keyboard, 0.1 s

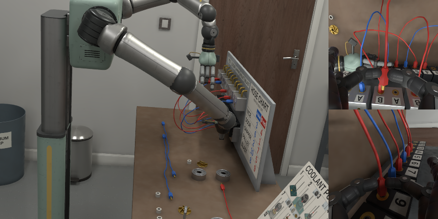R 336 735 1848, 8 48 87, -3 -87 49, 8, tips 0 -16 129, 23 78 145, 0 9 129, -23 84 143. L 238 533 1866, 3 100 -6, 0 6 100, 7, tips 0 15 128, 23 -79 145, 0 -9 130, -23 -78 145. Base. Camera 818, 3 34 94, 100 -9 0

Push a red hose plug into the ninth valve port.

R> d2 s1 x8 L> x7
